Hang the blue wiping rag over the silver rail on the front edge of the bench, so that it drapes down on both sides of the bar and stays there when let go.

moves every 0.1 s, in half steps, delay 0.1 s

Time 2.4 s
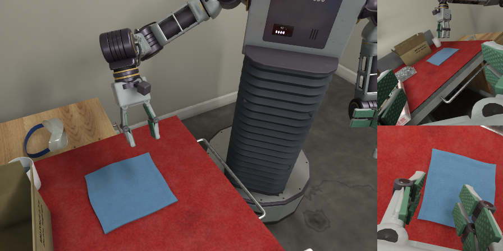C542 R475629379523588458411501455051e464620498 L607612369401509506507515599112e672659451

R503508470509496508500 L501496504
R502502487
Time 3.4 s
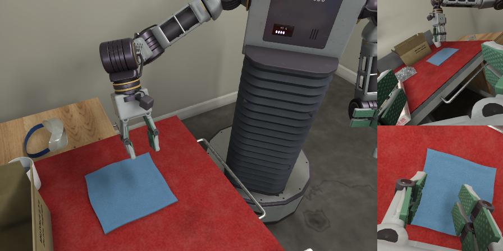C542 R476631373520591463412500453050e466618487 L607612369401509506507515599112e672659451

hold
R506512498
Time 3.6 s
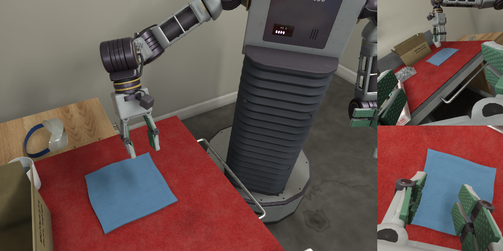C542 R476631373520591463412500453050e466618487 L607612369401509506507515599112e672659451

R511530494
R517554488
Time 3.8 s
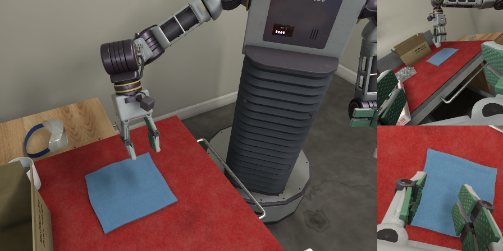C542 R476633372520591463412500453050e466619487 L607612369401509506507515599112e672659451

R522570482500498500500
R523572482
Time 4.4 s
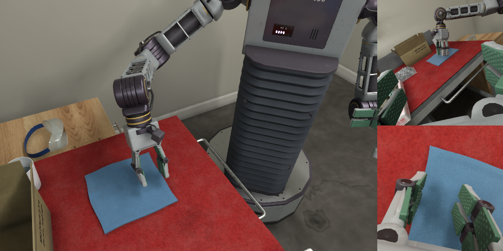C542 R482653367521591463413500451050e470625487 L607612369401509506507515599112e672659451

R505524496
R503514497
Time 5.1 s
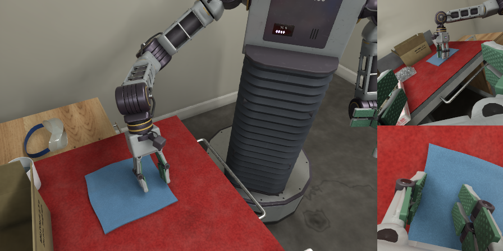C542 R482657366520591463413500451050e472627486 L607612369401509506507515599112e672659451

R502500499498500501490
R503502501498500501490
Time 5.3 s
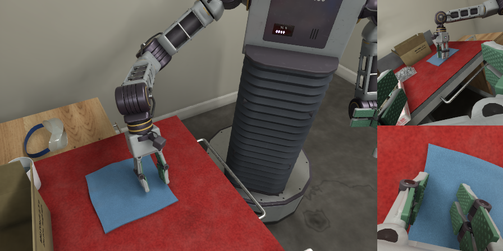C542 R483657366521591464413500451041e472626486 L607612369401509506507515599112e672659451

R503502501500500500490
R501502502500500500490
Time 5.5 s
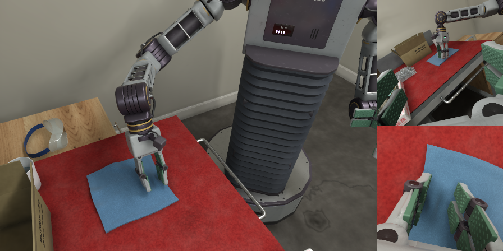C542 R483657366520591463413500451031e472626486 L607612369401509506507515599112e672659451

R501502502500500500490
R501502502500500500490
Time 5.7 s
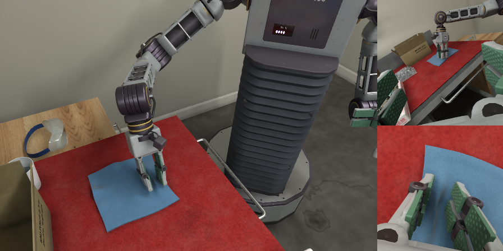C542 R483657366521591463413500451023e472626486 L607612369401509506507515599112e672659451

R501502502500500500490
R501502502498500501493
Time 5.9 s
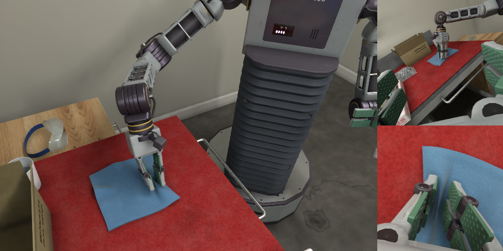C542 R483657366521591463413500451014e472626486 L607612369401509506507515599112e672659451

R501500504500500500494
R499500503500500500500
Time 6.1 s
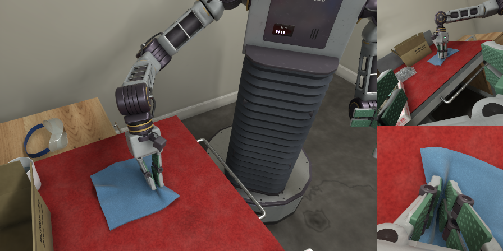C542 R483657366520591463413500451005e472627486 L607612369401509506507515599112e672659451

hold
R508496506
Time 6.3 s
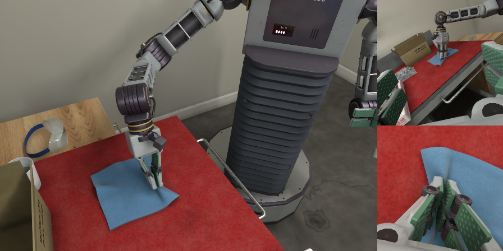C542 R483657366521591463413500451005e472626486 L607612369401509506507515599112e672659451

R523488511500500500490
R547486520
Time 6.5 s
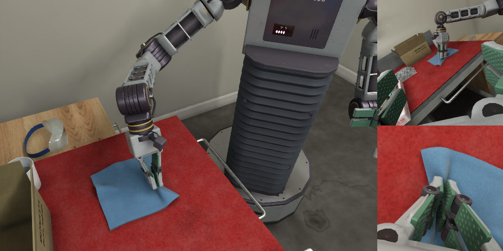C542 R483657366520591463413500451005e472627486 L607612369401509506507515599112e672659451

R571488529503500501500
R586492537e511518509
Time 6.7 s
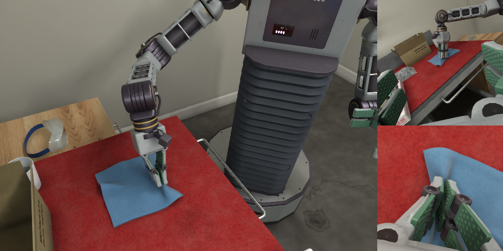C542 R488656368520591463413500451004e472627488 L607612369401509506507515599112e672659451

R590496537e513522508
R592498535502500499500e514520504
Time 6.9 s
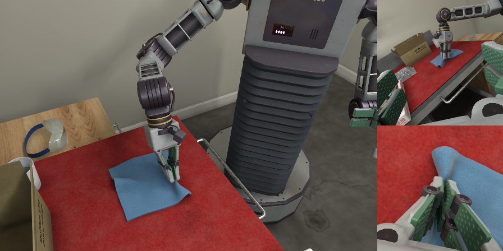C542 R497655372519591464413499452004e472629489 L607612369401509506507515599112e672659451

R591498533e516518497
R591496533504498501500e519516494
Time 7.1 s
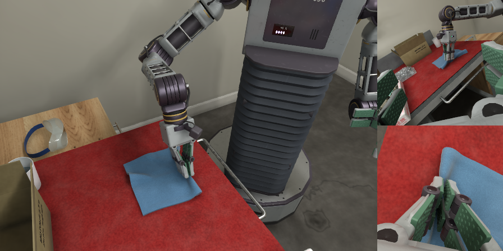C542 R506655375519591464412499452004e474631491 L607612369401509506507515599112e672659451

R591494533e522516489
R590492531e523518486
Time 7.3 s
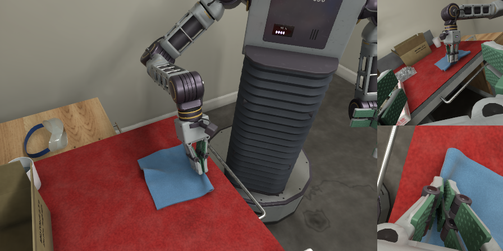C542 R516655379519592465413499451004e475633490 L607612369401509506507515599112e672659451

R591494533502500499500
R585504535
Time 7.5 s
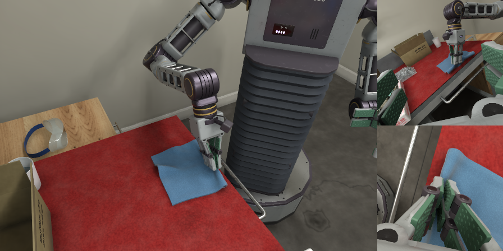C542 R526654382519592466413499451004e478635489 L607612369401509506507515599112e672659451

R577522535502500499500
R570538538
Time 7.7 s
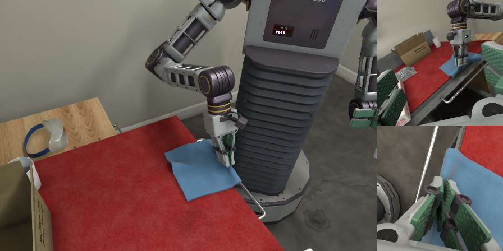C542 R535654386518592466413499451004e480637489 L607612369401509506507515599112e672659451

R563542536502498499500
R555538532
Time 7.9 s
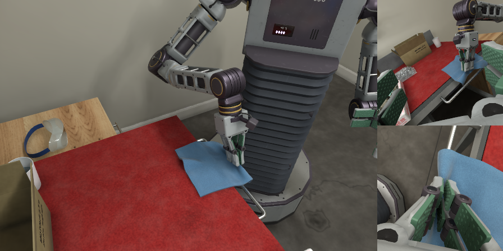C542 R543659389518592466412500452004e482639490 L607612369401509506507515599112e672659451

R545530527500500500500
R537524523
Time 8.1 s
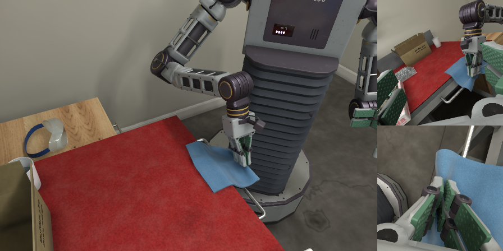C542 R549663393518593467413500451004e484641491 L607612369401509506507515599112e672659451

R532518519
R523512513
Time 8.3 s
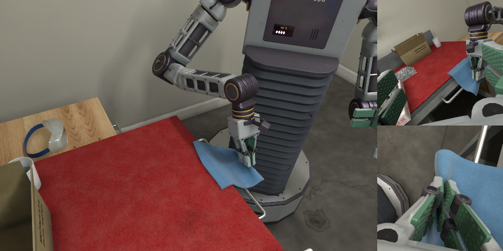C542 R553666395518593467413500451004e485643492 L607612369401509506507515599112e672659451

R511504507
hold
